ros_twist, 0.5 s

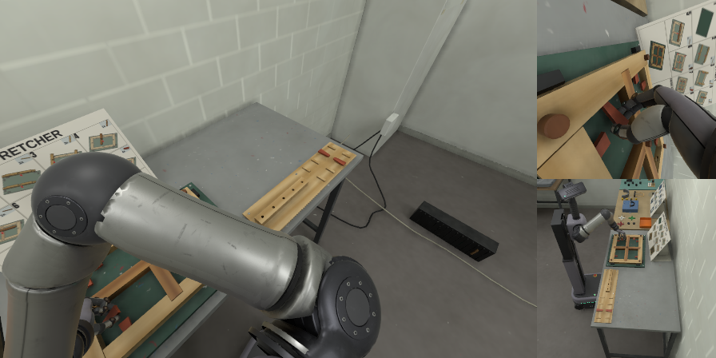R 440 56 30, -3 -36 -93, 100 -6 -1, 16, tips 12 26 105, 19 53 106, 5 54 105, -9 35 47. Base. Head -56 48. Camera 95 -66 588, 37 -56 -74, -83 -56 0

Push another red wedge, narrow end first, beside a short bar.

twist: {linear: {x: 0.000, y: 0.006, z: 0.007}, angular: {x: 0.09, y: 0.00, z: 0.00}}
gripper: {position: 0.001}
thumb: {thumb_x: 0.000, thumb_y: 0.000, thumb_z: 0.000}
index: {index_x: 0.000, index_y: 0.000, index_z: 0.000}
middle: {middle_x: 0.000, middle_y: 0.000, middle_z: 0.000}
ring: {ring_x: 0.000, ring_y: 0.000, ring_z: 0.000}
cmd_vel: {linear: {x: 0.000, y: 0.000}, angular: {z: 0.000}}
head: {pan: 0.00, tilt: 0.00}
